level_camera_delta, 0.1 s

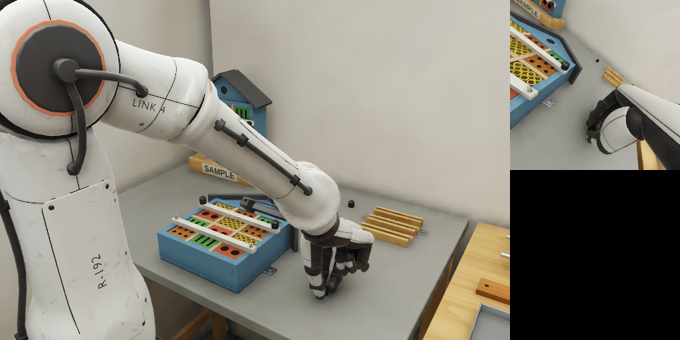R 125 542 698, 0 100 0, 57 0 82, 6, tips 22 52 176, 33 78 178, 9 80 178, -14 57 89, -30 56 80. Base. Camera 1384, -1 39 92, 100 2 0

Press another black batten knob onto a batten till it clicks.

R500494501500500500494t501514496i499492497m499494497r500501496l500501497 B500500500
